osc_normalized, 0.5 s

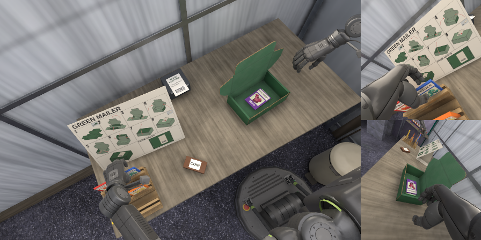R 490 -228 168, 1 7 -100, 27 96 7, 42, tips 15 19 125, 21 75 125, 4 75 125, -12 76 121, -27 78 109. L 444 648 166, 11 0 -99, -99 -2 -10, 32, tips 15 -23 124, 24 -71 125, 6 -69 125, -10 -41 66, -21 -39 59. Base. Camera 178 430 1008, 39 -8 -92, -44 -89 -11

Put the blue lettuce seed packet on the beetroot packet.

[0.000, 0.000, 0.000, 0.000, 0.000, 0.000, 0.12, 0.000, 0.000, 0.000, 0.000, 0.000, 0.000, 0.000, 0.000, 0.000, 0.000, 0.000, 0.000, 0.000, 0.000, 0.000, -0.004, 0.000, -0.016, 0.000, 0.000, 0.000, 0.63, 0.001, -0.033, 0.000, 0.000, 0.037, 0.000, 0.000, 0.047, 0.000, 0.000, 0.000, 0.000, 0.000, 0.000, 0.000, 0.000, 0.000, 0.000]
